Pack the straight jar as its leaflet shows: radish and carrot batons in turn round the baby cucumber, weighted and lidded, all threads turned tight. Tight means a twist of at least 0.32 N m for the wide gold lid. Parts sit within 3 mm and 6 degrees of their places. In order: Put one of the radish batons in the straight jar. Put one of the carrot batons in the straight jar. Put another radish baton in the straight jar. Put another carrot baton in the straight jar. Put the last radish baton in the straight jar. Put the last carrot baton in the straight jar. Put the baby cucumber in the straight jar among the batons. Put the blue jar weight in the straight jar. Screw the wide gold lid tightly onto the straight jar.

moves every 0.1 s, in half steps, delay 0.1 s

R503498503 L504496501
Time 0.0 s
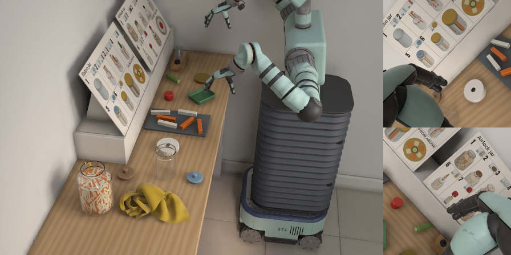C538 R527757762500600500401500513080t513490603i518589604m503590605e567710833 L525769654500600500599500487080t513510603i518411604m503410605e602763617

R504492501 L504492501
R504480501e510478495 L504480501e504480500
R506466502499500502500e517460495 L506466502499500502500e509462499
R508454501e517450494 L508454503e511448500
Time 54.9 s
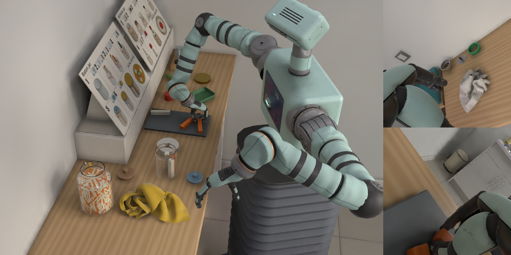C538 R508837697500600500600500503006t513526604i513553605m505537561e513730713 L515735478500600500598500518080t513510603i518411604m503410605e603721467

R500484494513500500500
R502474490521500501500
R502464488527500502500
R501460485532500501500e488488487
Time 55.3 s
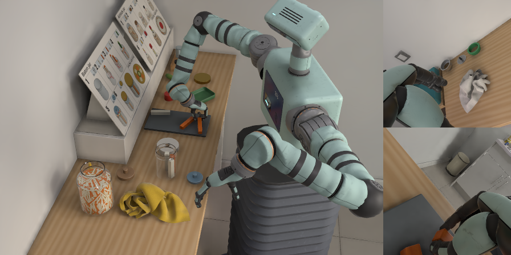C538 R508832695500599515600500503006t513526604i513553605m505537561e510727711 L514735478500600500598500518080t513510603i518411604m503410605e603721467

R502458484534500500500
R504460484533500502500
R502462484530500500500
R502464484523502500500
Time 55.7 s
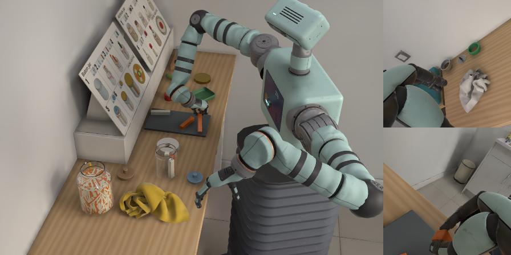C538 R508823692498592539600500504006t513526604i513553605m505537561e506724706 L515735478500600500598500518080t513510603i518411604m503410605e603721467

R502464484519502501500
R502458484515498499500
R502448484511496500500e500478496
R501432481509494499500e506472502
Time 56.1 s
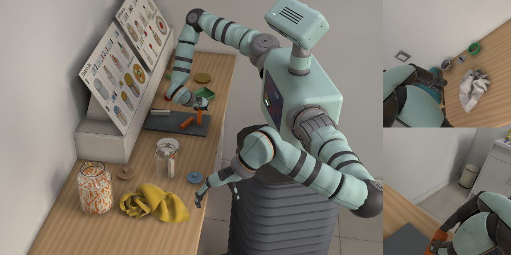C538 R508814689497587549600500504006t513526604i513553605m505537561e504720703 L514735478500600500598500518080t513510603i518411604m503410605e603721467

R497418473506488500500
R490408458504482500500
R485408443503478499500
R480416428503476499500
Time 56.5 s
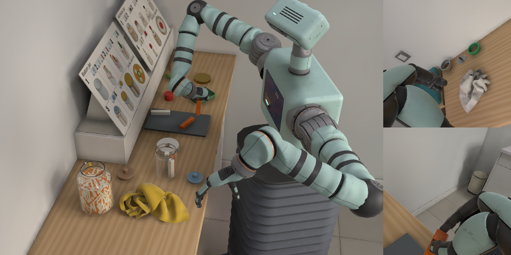C538 R506794680490585552598501517006t513526604i513553605m505537561e504709699 L515735478500600500598500518080t513510603i518411604m503410605e603721467

R474428414501474498500
R472440402501474498500
R470452397500476500500
R469464395498476499500
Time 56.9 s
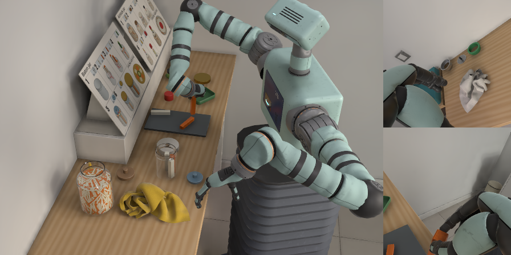C538 R499781658481584550593500536006t513526604i513553605m505537561e497702682 L514735478500600500598500518080t513510603i518411604m503410605e603721467

R470474391498476499500
R469484388498476499500
R466490389498474499500
R468500390498472499500
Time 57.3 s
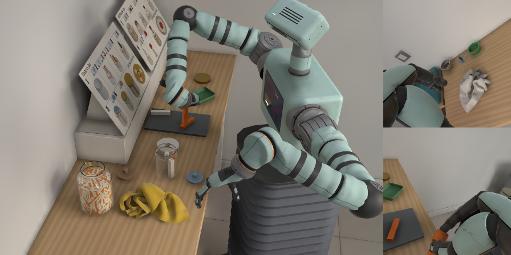C538 R491777634473585546585499553006t513526604i513553605m505537561e493700657 L515735478500600500598500518080t513510603i518411604m503410605e603721467

R468512390497472501500
R470524402497470501500
R475530416497468501500
R482530438497472501500
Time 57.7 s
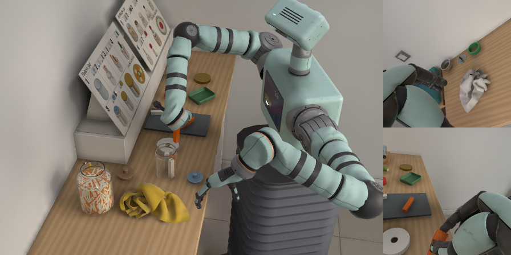C538 R485782611464585539571499570006t513526604i513553605m505537561e495705634 L515735478500600500598500518080t513510603i518411604m503410605e603721467

R489526462497478501500
R494514483497486501500
R499504497
hold
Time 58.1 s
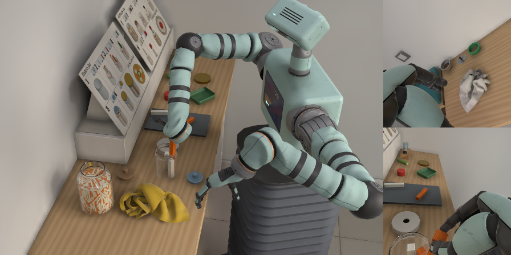C538 R483786605459585534564500577006t513526604i513553605m505537561e496707628 L515735478500600500598500518080t513510603i518411604m503410605e603721467

hold
hold
hold
R493498514498500499500
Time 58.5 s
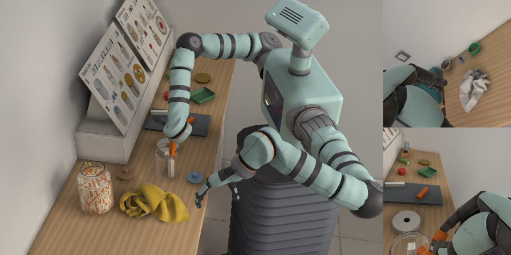C538 R483786605459585534564500577006t513526604i513553605m505537561e496707628 L515735478500600500598500518080t513510603i518411604m503410605e603721467

R483500530499500497500
R473502545498500495500
R465504553498502495500
R467508550497502497500
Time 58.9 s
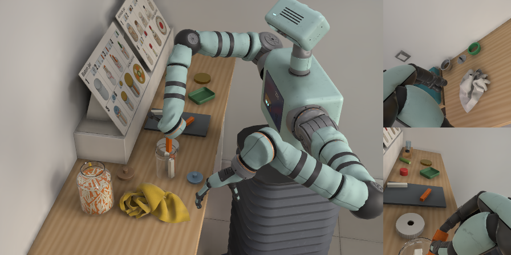C538 R477787613462587533564499577006t513526604i513553605m505537561e494707635 L515735478500600500598500518080t513510603i518411604m503410605e603721467

R475514540
R482524525501500498500
R490530515
R494530511
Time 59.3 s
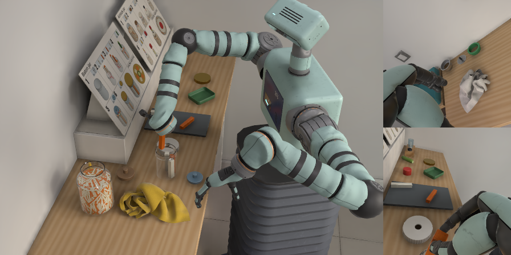C538 R472793619464587533565498576006t513526604i513553605m505537561e492711638 L515735478500600500598500518080t513510603i518411604m503410605e603721467

R497528508
R499530504
R501532503497500501500
R503536503
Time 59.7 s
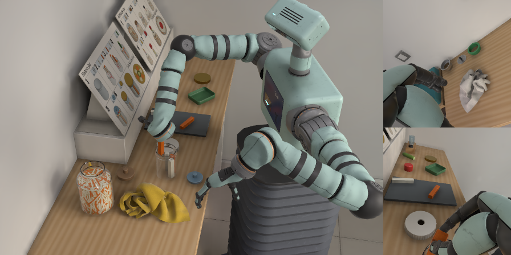C538 R471799620464587533565498576006t513526604i513553605m505537561e491715638 L515735478500600500598500518080t513510603i518411604m503410605e603721467

R503540503
R504542501
R502542501
R501540503
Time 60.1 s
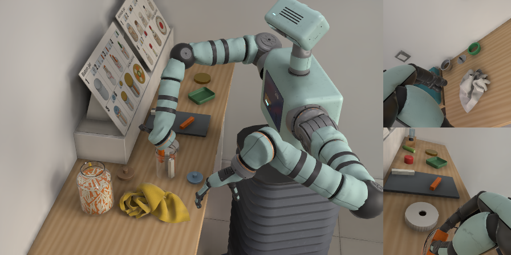C538 R471810620464587532565499576006t513526604i513553605m505537561e491724636 L515735478500600500598500518080t513510603i518411604m503410605e603721467

R503536503
R503528503
R504520501
R502510501
